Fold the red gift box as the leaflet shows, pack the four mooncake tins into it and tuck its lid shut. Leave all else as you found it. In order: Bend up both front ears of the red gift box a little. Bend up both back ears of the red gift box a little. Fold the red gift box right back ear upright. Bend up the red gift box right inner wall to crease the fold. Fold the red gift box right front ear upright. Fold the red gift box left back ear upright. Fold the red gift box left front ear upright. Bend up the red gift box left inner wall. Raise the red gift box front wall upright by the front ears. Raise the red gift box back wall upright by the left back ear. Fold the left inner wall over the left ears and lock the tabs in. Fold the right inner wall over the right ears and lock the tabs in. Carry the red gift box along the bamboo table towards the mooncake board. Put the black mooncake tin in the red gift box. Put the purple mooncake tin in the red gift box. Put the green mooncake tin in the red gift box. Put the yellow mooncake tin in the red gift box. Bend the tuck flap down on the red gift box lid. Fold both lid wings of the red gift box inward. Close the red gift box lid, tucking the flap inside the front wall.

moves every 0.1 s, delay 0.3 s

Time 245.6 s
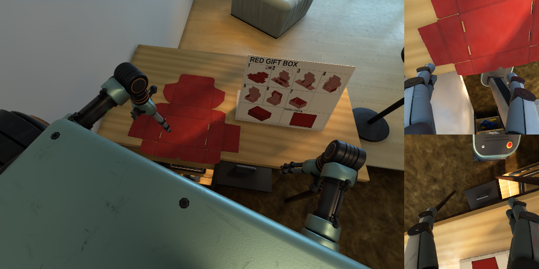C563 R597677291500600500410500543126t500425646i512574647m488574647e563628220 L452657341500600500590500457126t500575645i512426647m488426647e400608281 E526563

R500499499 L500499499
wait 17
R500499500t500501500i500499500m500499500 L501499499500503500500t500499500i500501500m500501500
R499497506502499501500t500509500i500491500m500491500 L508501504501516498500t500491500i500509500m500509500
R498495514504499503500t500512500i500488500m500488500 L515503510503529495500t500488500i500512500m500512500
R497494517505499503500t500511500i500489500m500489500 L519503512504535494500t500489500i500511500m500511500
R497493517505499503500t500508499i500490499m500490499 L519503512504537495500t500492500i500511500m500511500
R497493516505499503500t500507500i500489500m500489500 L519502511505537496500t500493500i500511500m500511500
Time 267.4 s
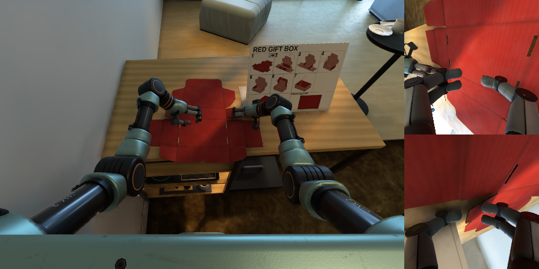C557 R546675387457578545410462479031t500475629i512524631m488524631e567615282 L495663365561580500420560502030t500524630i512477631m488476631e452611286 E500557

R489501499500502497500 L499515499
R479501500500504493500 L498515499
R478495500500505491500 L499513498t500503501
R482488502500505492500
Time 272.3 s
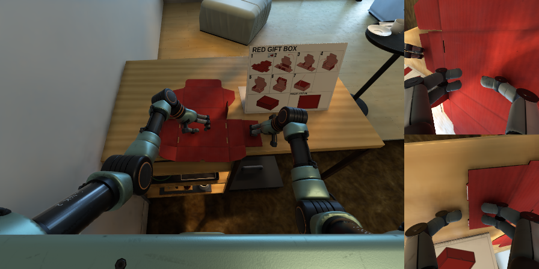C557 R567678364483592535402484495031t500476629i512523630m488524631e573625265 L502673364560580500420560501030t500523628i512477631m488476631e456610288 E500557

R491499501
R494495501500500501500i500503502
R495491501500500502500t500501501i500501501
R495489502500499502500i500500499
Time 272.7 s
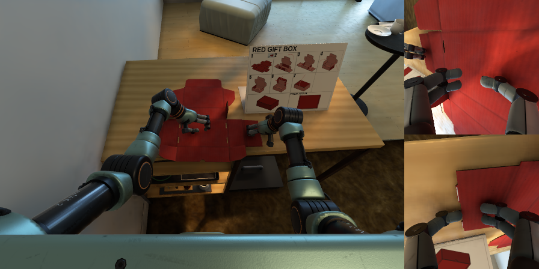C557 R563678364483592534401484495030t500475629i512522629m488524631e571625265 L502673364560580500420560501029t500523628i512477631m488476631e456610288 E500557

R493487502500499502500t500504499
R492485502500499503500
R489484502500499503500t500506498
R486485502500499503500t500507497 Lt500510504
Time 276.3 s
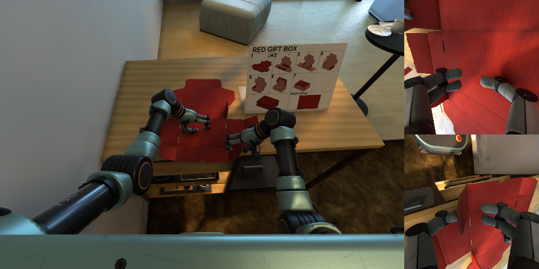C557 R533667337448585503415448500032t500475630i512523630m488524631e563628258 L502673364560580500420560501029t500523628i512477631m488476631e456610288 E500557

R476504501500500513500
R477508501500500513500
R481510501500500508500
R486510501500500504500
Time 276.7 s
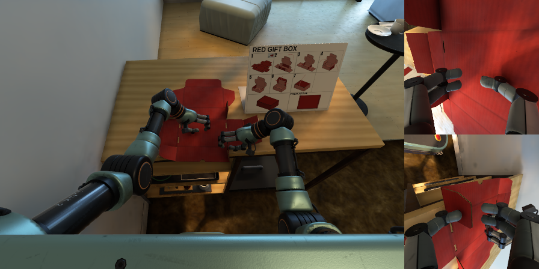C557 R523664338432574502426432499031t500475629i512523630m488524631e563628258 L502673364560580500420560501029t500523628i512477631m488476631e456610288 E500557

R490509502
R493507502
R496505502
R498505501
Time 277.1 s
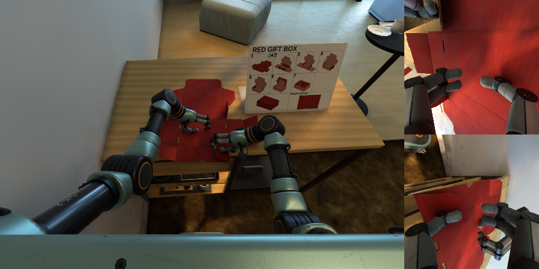C557 R515667338423564502436423499031t500476629i512523630m488524631e560628257 L502673364560580500420560501029t500523628i512477631m488476631e456610288 E500557

Rt500500501
hold
hold
R501498501t500489501i500508501m500508500
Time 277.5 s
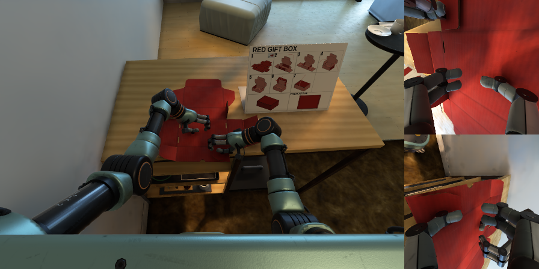C557 R513669338423564503436423499030t500476629i512523630m488524631e559628258 L502673364560580500420560501029t500523628i512477631m488476631e456610288 E500557

R505494501499499500500t500482508i500517512m500517511
R510491501500499499500t500473515i500519516m500519515
R514490501500500497500t500475514i500513513m500513513
R518491500499501492500i500506506m500506506
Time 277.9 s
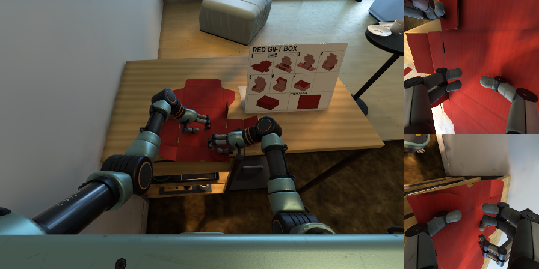C557 R514668338423564502436423499037t500472630i512527631m488527631e559628258 L502673364560580500420560501029t500523628i512477631m488476631e457610288 E500557

R522493501499500488500t500495503i500502502m500502502 L498510498
R524498502500500486500t500504500 L498498498
R522500505500501486500t500508499 L497484499499500497500t500511504
R512493522499503483500t500507499 L484472502
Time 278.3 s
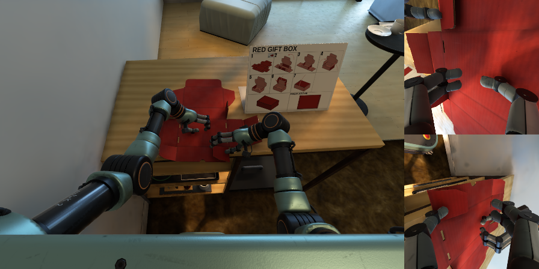C557 R521664337429571502429429499081t500446646i512544646m488544646e562628258 L502673364560580500420560501029t500523628i512477631m488476631e456610288 E500557

R501484538498506481500t500504500 L468466506502500499500t500496500
R492481537493513487500 L456478509507500502500t500493498
R488483527489520494500 L453491511511499505500t500492498
R488487518487523500500t500501500 L454500512514498507500t500495498
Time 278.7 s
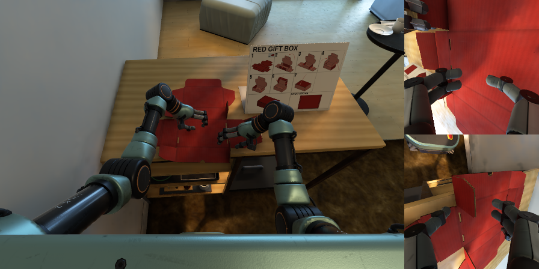C557 R529663343448585503415448503075t500453645i512545647m488545646e561627260 L497665364561579500421561500040t500533632i512477631m488476631e455611285 E500557

R490489513488523503500 L457503512516499508500
R490491510488523504500 L456505512516499508500
R489493509487523505500 L457506514516498508500
R489496508487523505500 L466509524516498506500
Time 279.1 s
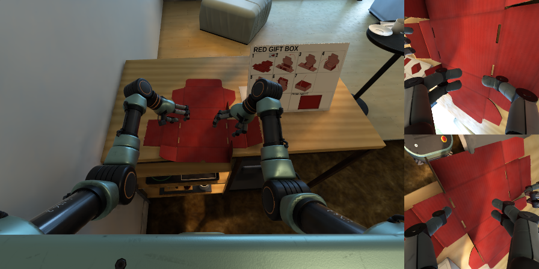C557 R525656355455589502417457536074t500454645i512545647m488545646e554620274 L478662370554583515416553509032t500525630i512477631m488476631e447615281 E500557

R491498508488523504500 L479513533516499503500
R492501507487523505500 L492523531512500501500
R492502506487523505500 L503532522508500501500
R493504505487524504500 L506522511
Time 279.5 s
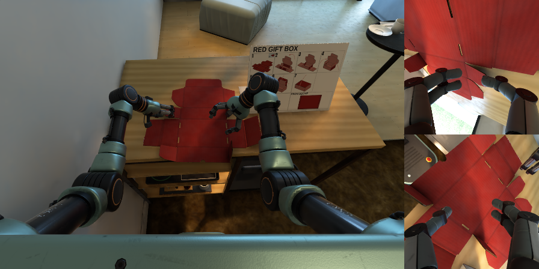C557 R520654359450586501438463570073t500454645i512545647m488545646e553617279 L461665380545582536411541519031t500525629i512477631m488476631e438617278 E500557

R492506504488523504500 L504506502502499500500
R490510503487523505500
R489516502488522505500
R488531503491517503500
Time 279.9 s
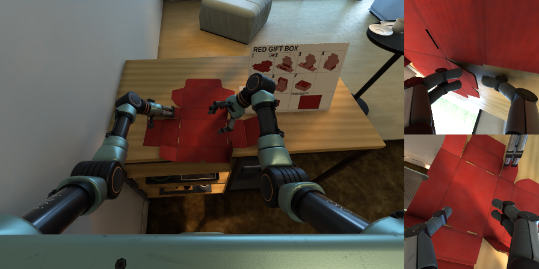C558 R516655362445583503470477592073t500454645i512545647m488545646e553615280 L460675388544578544410538523031t500525629i512477631m488476631e438613284 E500557

R489542502495510502500
R493533500498504501500
R498518498
R500510499
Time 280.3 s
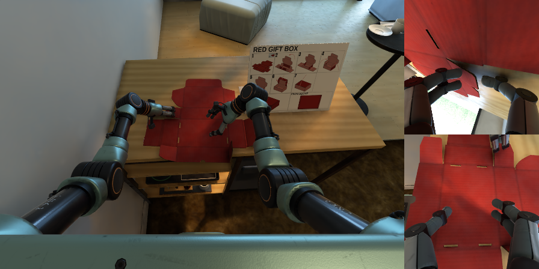C557 R511667364442581506498491600073t500454645i512545647m488545646e552615281 L461675388544578545410538522031t500525629i512477631m488476631e438613284 E500557

R501508499 L502500498500500501500
R501510498 L511502500500498503500
R501511498t500501501 L520502502500496506500
L522495502500496509500
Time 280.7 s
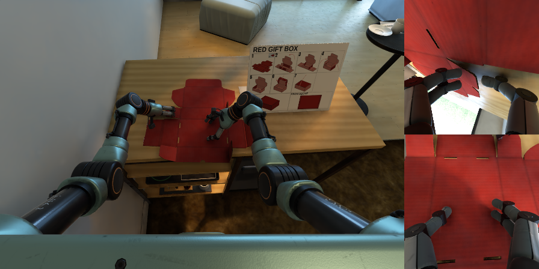C557 R510674365441580506500492600074t500454645i512545647m488544646e551614282 L461675388544578545410538522031t500525629i512477631m488476631e438613284 E500557

Rm500501501 L518487501500496508500
Rt500502501 L517483500500499501500
L518480499500503494500
Rt500503501 L521482500500506489500
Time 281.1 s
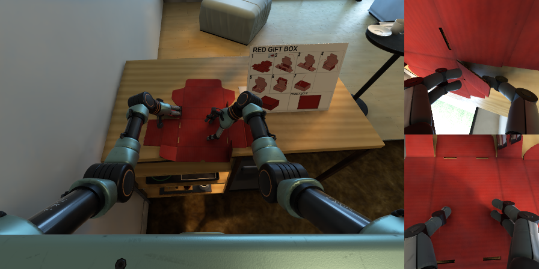C557 R510674366441580506500493600074t500453645i512545647m488544646e551614284 L468674389534582547406529518031t500525629i512477631m488476631e445614284 E500557

Rm500502501 L523487500499508487500
L524492499499509486500
Rt500503501 L524497498500508485500
Rm500503501 L524502499500508485500
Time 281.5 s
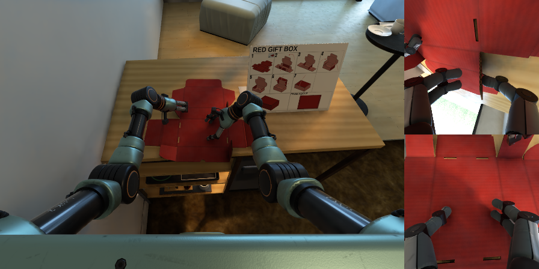C557 R510674366441580506500493600074t500453645i512545647m488544646e552614284 L477667389544578545410538522032t500525630i512477631m488476631e448614283 E500557

Rt500504501 L522507499500508487500
L518511499500505491500t500499500
Rm500503501 L513513500
L509510500
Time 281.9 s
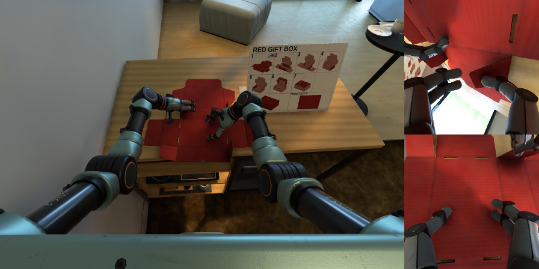C557 R510674366441580506500493600074t500454646i512545647m488544646e552614284 L488666388565566538424556533032t500525629i512477631m488476631e447611288 E500557

Rt500504500 L506507500
L503505500
Rt500504500 L502504500
hold
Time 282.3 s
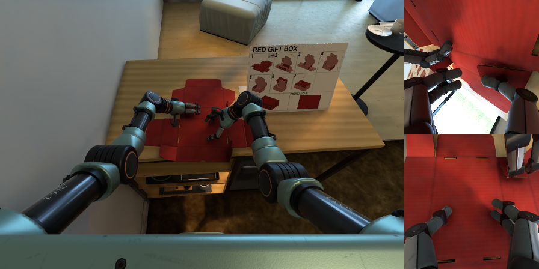C557 R510674366441580506500493600074t500454646i512545647m488544647e552614284 L493670388570562536428560535031t500524630i512477631m488476631e448606293 E500557

Rt500504501m500503501 L501503500500500500500
Rt500504501m500503501
hold
Lt500501501
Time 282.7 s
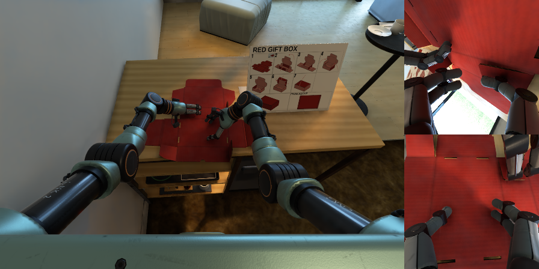C557 R510674366441580506501492600073t500454645i512545647m488544647e552614285 L494671388569562536428560535030t500524629i512477631m488476631e448605294 E500557

hold
L500502500t500502501
L498499500
L494494501499501499500
Rt500505500 L488489501499500500500
L484486501500498503500t500501500
Rm500504501 L481489501500496508500
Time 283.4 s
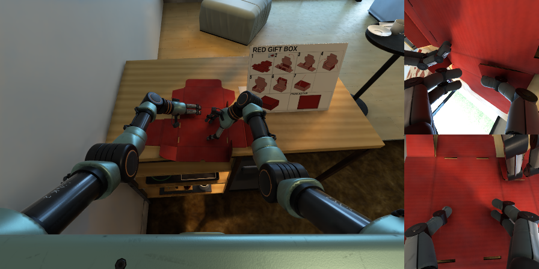C557 R510674366441580506500493600073t500454646i512545647m488544647e552614285 L493671388569563536428559535031t500524630i512477631m488476631e448606293 E500557

L478492502500493513500
L476498503500491514500t500499500
Rm500504500 L477502499499492514500
Rt500505500 L483500483497494510500
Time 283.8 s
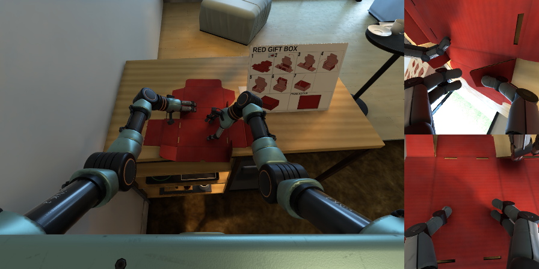C557 R510674366441580507501492600073t500454646i512545647m488544647e552614284 L487666388564567538423555533032t500525630i512477631m488476631e446610289 E500557

L488496465494496507500
L484497458490498505500
L478499461487499502500
L473501465484500501500
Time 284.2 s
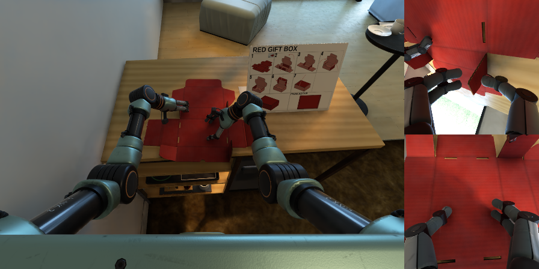C557 R510674366441580506501492600073t500454645i512545647m488544646e551614284 L477665386546578543411540522031t500524630i512477631m488476631e447616281 E500557

L471503465483501500500
L475503464484501499500
L481505460485500499500
Rm500504501 L488505458487500498500
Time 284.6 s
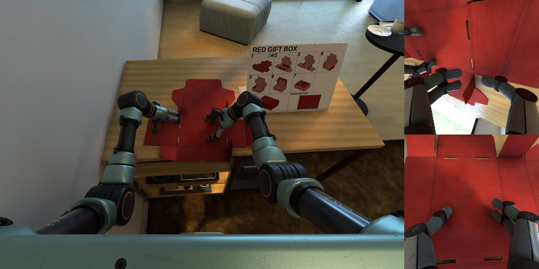C557 R510674366441580506500493600073t500455645i512545647m488545646e551614285 L467664368540587529409538513031t500524630i512477631m488476631e444622272 E500557

Rt500505501 L494509458489501498500
L500520466492501498500
L507528477494500499500
Rm500503501 L516522489497500503500
